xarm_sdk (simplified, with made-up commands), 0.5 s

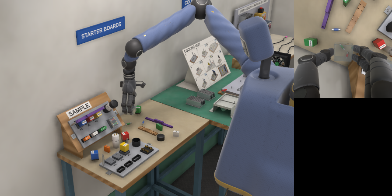R 760 -40 109, 0 1 -100, -35 94 1, 49, tips 0 -36 176, 15 36 178, -15 36 178. Camera -343 1392 1069, 51 -74 -45, -83 -56 -1
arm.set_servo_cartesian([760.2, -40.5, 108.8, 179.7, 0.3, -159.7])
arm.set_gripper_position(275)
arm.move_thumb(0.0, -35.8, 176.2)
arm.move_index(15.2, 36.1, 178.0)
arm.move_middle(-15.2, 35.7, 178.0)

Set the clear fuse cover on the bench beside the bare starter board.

arm.set_servo_cartesian([671.9, 8.6, 106.7, 179.1, -0.3, -108.3])
arm.set_gripper_position(191)
arm.move_thumb(0.0, -14.0, 170.2)
arm.move_index(15.2, 18.3, 174.0)
arm.move_middle(-15.2, 18.0, 174.0)
